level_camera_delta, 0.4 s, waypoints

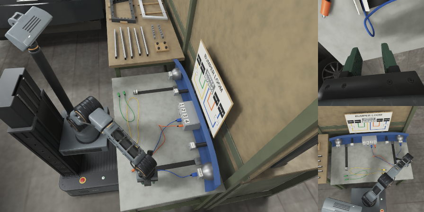R -26 1007 273, 3 100 -3, 100 -3 7, 42. Base. Camera 1092, 2 81 58, 100 -3 0

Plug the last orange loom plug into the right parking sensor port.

R458498545491557493490 B500500500
